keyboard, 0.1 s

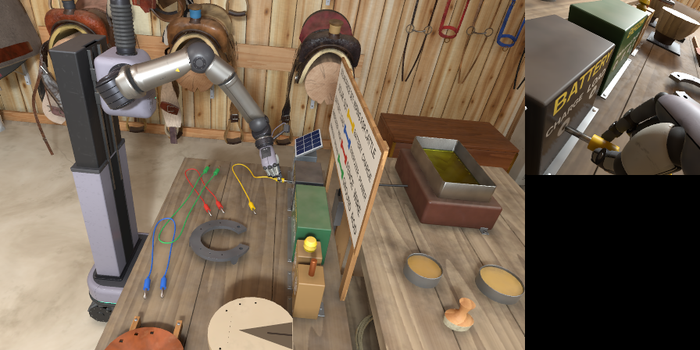R 110 694 1065, 46 89 -4, -9 0 -100, 0, tips 12 33 104, 13 54 105, 5 37 53, -8 36 47. Base. Camera 759, 4 54 84, 100 -7 0

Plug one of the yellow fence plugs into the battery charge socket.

> a7 x1
